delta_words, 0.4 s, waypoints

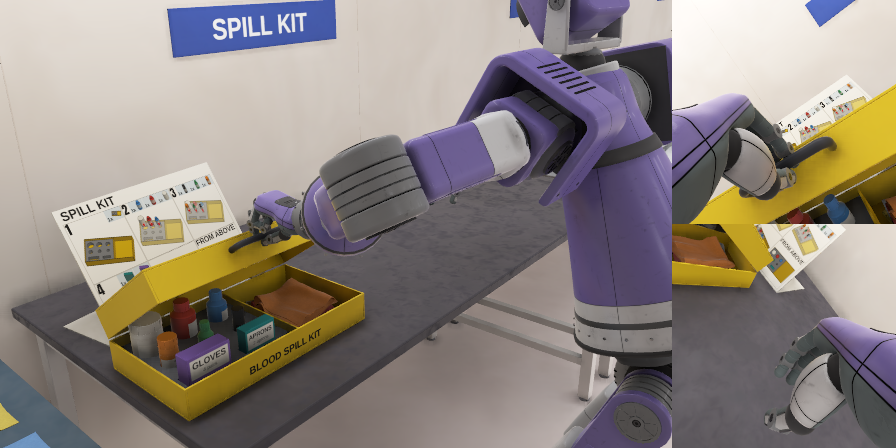R 236 478 1446, 0 100 0, -99 0 11, 36, tips 15 21 125, 24 72 126, 6 72 125, -10 40 66. L -143 405 1045, -47 77 43, 57 64 -51, 0, tips 14 -39 123, 24 -53 125, 5 -52 124, -10 -43 56. Base. Camera 649, -1 35 94, 100 4 0

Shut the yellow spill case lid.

R up 1 cw 1 open 1t500500500i500500500m500500500r500500500 L right 10 down 15 near 10 tipaway 0t504484494i497512495m500506496r500500500 B500500500
